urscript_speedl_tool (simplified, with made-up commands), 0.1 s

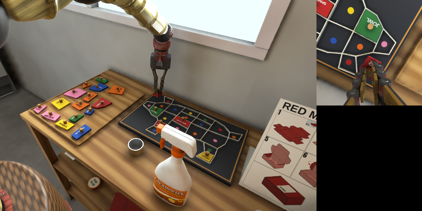R 30 501 763, 0 100 0, -100 0 4, 10. Base. Camera 1450, 4 63 78, 100 -6 0

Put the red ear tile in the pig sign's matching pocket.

speedl(in_tool([0.024, -0.151, 0.032, 0.01, 0.00, -0.87]), a=5)
rq_move(255)
set_base([0.000, 0.000, 0.00])
